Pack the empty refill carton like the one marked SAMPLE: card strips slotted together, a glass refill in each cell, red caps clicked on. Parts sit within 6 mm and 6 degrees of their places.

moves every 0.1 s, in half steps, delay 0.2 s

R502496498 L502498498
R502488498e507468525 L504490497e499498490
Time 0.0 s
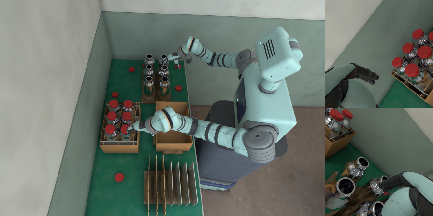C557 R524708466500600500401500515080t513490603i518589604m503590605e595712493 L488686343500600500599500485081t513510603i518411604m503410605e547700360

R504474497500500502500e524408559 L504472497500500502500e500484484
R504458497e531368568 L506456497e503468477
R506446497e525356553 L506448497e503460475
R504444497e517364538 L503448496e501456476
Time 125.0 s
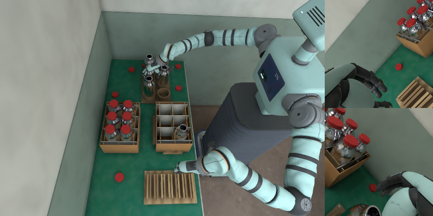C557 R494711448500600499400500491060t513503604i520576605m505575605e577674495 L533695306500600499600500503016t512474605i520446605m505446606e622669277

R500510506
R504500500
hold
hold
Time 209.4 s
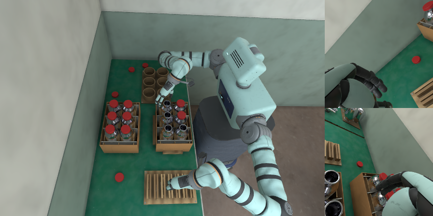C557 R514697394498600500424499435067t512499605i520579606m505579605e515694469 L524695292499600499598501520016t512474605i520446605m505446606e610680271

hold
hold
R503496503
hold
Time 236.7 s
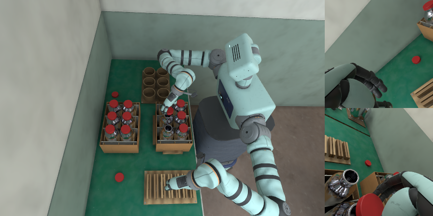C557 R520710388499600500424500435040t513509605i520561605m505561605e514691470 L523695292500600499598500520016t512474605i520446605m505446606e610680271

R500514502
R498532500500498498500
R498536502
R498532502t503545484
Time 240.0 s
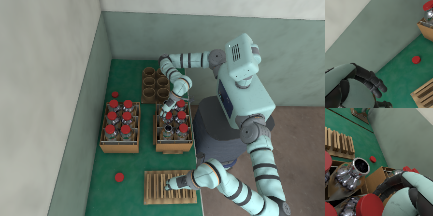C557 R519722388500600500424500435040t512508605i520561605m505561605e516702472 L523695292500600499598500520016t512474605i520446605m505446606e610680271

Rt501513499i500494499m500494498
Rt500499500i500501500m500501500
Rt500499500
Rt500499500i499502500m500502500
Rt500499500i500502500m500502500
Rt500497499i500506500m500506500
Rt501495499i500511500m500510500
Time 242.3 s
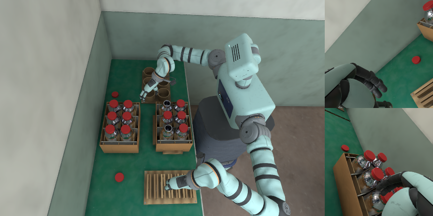C557 R492707409501600500415501448067t513499604i520579605m505579605e519696487 L523695292500600499598500520016t512474605i520446605m505446606e610680271

R423530564502518502500e515530517
R428544560500520502500e515536513
R432556555500520502500e515542509
R436562553500518502500
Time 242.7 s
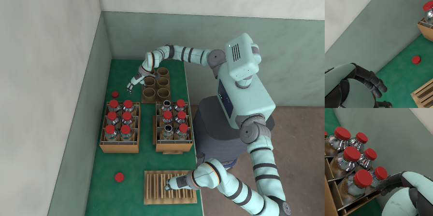C557 R474712423501600500409501459067t513499604i520579605m505579605e522700493 L523695292500600499598500520016t512474605i520446605m505446606e610680271

R438566551500518502500
R438566551500518502500
R438566551500518502500
R438566551502518504500
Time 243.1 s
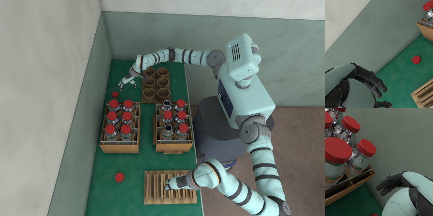C557 R459727435501600500404501472067t513499604i520579605m505579605e525708495 L523695292500600499598500520016t512474605i520446605m505446606e610680271

R438566551502518504500
R438568549500518502500
R438566549500516502500
R447568542500514502500
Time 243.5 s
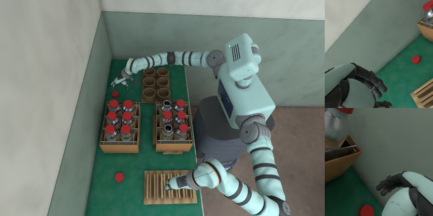C557 R444742446501600500401501485067t513499604i520579605m505579605e526713493 L523695292500600499598500520016t512474605i520446605m505446606e610680271

R458568531500514504500
R475556518
R492542507
R500522500
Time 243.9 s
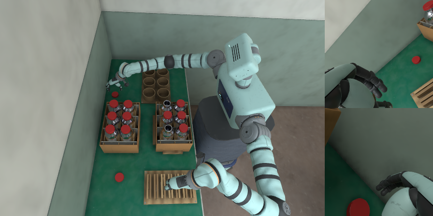C557 R432757455501600500400501496067t513499604i520579605m505579605e524715486 L523695292500600499598500520016t512474605i520446605m505446606e610680271

R502504500
hold
hold
hold
hold
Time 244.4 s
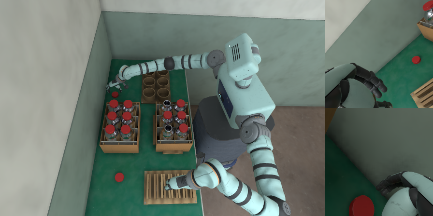C557 R432762455500600500400500496067t513499604i520579605m505579605e524717484 L523695292500600499598500520016t512474605i520446605m505446606e610680271

hold
R504496498
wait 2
R502498502
R502500502t500505500i500497500m500497500
R500512502t500507500i500495500m500495500
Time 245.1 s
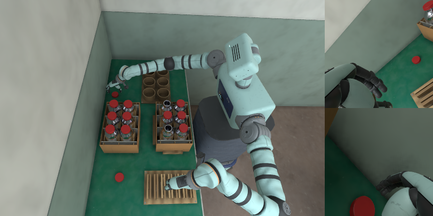C557 R432762455500600500400500496067t513499604i520579605m505579605e524717484 L523695292500600499598500520016t512474605i520446605m505446606e610680271

R500524500500502500500
R500528498t500506500i500495500m500495500
R502524500t500506500i500495500m500495500
R502514502t500506500i500495500m500495500
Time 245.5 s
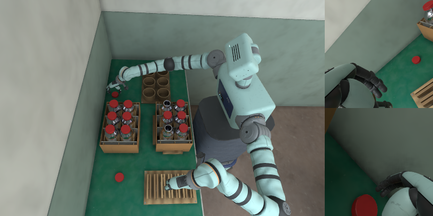C557 R431765455500600500400500497057t513505604i520575605m505575605e524718482 L523695292500600499598500520016t512474605i520446605m505446606e610680271

R502506502t500505500i500495500m500495500
Rt500504500i500495500m500495500
Rt500500501i500495500m500495500
Rt500508500i500497500m500497499
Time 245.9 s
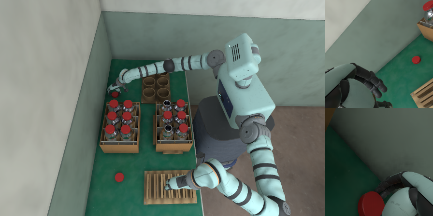C557 R431769455500600500400500497046t513511604i520569605m505569605e524719481 L523695292500600499598500520016t512474605i520446605m505446606e610680271

Rt502526495i499490499m500490497
Rt504541485i499482496m500483494
Rt504543483i498479495m500480493
Rt504543482i498476494m500477492
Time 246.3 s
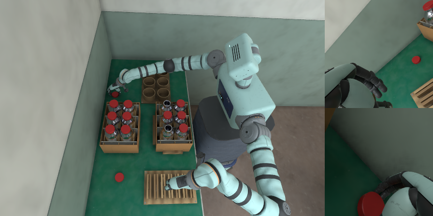C557 R431769455500600500400500497042t513512605i520567605m505567605e524719481 L523695292500600499598500520016t512474605i520446605m505446606e610680271

R504494500
R504472500
R506446498
R517426487500494500500
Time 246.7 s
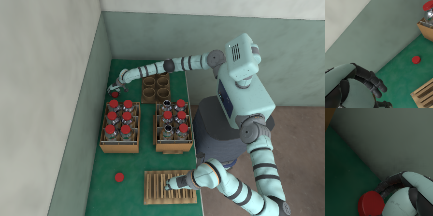C557 R431769455500600500400500497040t513514605i521567605m506567605e525719481 L523695292500600499598500520016t512474605i520446605m505446606e610680271

R530414476500488500500
R539412465500486500500
R545416458500484498500
R547420456500482498500e495476514
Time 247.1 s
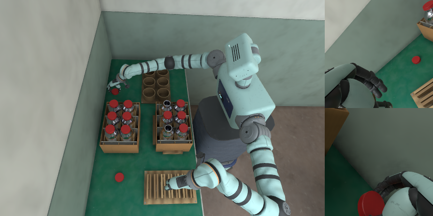C557 R434755452499600500400499492040t513514605i521567605m506567605e525717486 L523695292500600499598500520016t512474605i520446605m505446606e610680271

R547418456500482498500
R547418456500482498500t506543481
R547418456498480498500
R547418456498480498500
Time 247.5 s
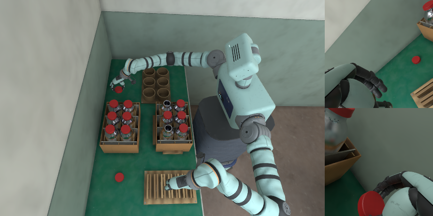C557 R444737442499600501402499480040t513514605i521567605m506567605e525712491 L523695292500600499598500520016t512474605i520446605m505446606e610680271

R549418456500482498500
R552422452500482498500
R556430446500480498500
R562446441500482498500
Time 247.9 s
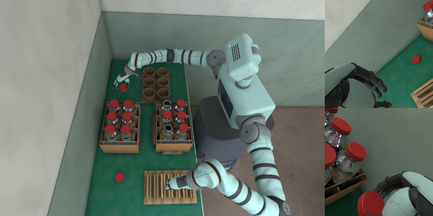C557 R455719432499600500406499466040t514514605i521567605m506567605e523706491 L523695292500600499598500520016t512474605i520446605m505446606e610680271

R567460437500484498500
R571476432498484498500
R573490430498484498500
R575498428500486498500
